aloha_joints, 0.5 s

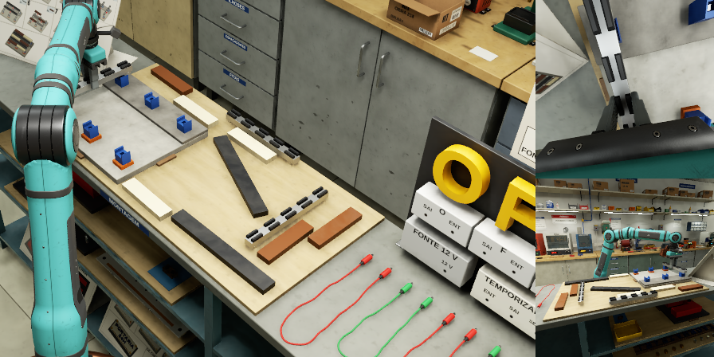R joints -54 16 80 0 83 -131, 513 618 950, 0 0 -100, 8 -100 0, 23. Camera -250 -962 2119, 51 55 -66, 77 -64 5
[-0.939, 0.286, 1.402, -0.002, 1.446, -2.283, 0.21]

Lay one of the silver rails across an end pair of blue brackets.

[-0.938, 0.287, 1.427, -0.001, 1.420, -2.284, 0.00]
